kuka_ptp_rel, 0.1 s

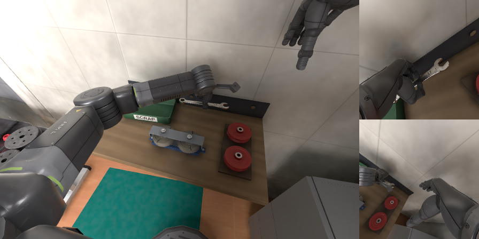R joints 116 36 -74 99 -99 101 -120, 472 -160 1264, 0 0 -100, 100 0 0, 96, tips 15 -12 123, 21 106 124, 4 106 125, -13 107 122, -28 104 102. L joints 77 18 -78 79 42 -75 63, 606 19 956, 2 0 -100, -100 0 -2, 4, tips 18 -32 106, 18 -59 109, 6 -44 67, -10 -42 60, -22 -40 54. Torso joints 322. Base. Head 14 46. Camera 82 -3 1415, 66 18 -73, 24 -97 -2

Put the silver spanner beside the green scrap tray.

R: PTP_REL {A1 0.02, A2 -0.05, A3 0.00, A4 0.01, A5 0.00, A6 0.03, A7 0.05}
L: PTP_REL {A1 -0.46, A2 4.16, A3 0.83, A4 3.40, A5 3.09, A6 2.70, A7 -6.01}
L: GRIP(0.0)
L: SET_middle({middle_x 0.0, middle_y 0.0, middle_z 1.3})
L: SET_ring({ring_x 0.1, ring_y 0.0, ring_z 1.4})
L: SET_little({little_x 0.8, little_y 0.0, little_z 1.4})
